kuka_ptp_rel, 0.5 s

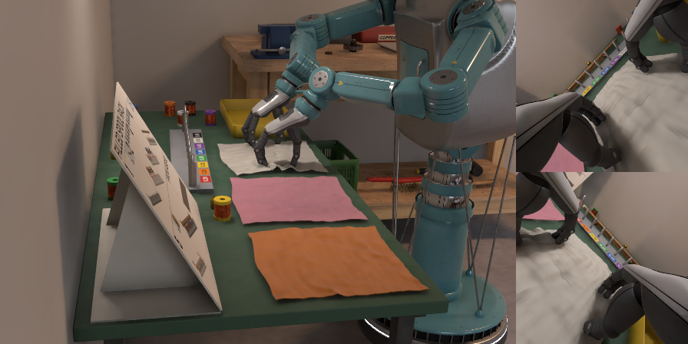R joints 86 3 -96 78 40 -69 78, 570 65 20, 0 1 -100, 99 15 0, 54, tips 15 12 125, 21 81 126, 4 81 125. L joints 65 50 -68 104 39 -63 50, 568 229 20, 0 0 -100, -99 12 0, 54, tips 15 -12 124, 21 -82 125, 4 -81 125. Torso joints 234. Base. Camera 894 1704 535, -17 -92 -34, -98 17 3

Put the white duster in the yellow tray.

R: PTP_REL {A1 -0.28, A2 -0.11, A3 -0.13, A4 -0.34, A5 -0.24, A6 0.28, A7 0.02}
R: GRIP(53.3)
L: PTP_REL {A1 -0.33, A2 -0.17, A3 -0.11, A4 -0.46, A5 -0.34, A6 0.48, A7 -0.01}
L: GRIP(54.6)
